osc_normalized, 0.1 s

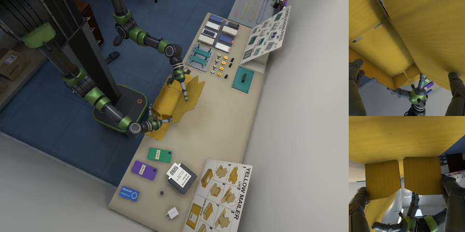R 518 -118 906, 1 90 -44, -100 2 1, 126, tips 0 -88 138, 12 72 146, -12 74 145. L 563 8 987, 16 -38 -91, 78 -51 36, 126, tips 0 92 135, 12 -90 136, -12 -90 135. Base. Camera 680 -490 1887, -7 36 -93, 92 39 8

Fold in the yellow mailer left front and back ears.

[0.000, 0.000, 0.000, 0.000, 0.000, 0.000, -1.00, 0.000, 0.000, 0.000, 0.000, 0.000, 0.000, 0.000, 0.000, 0.000, -0.097, 0.002, 0.014, 0.000, 0.000, 0.000, -1.00, 0.000, 0.000, 0.000, 0.000, 0.000, 0.000, 0.000, 0.000, 0.000, 0.000, 0.000, 0.000]
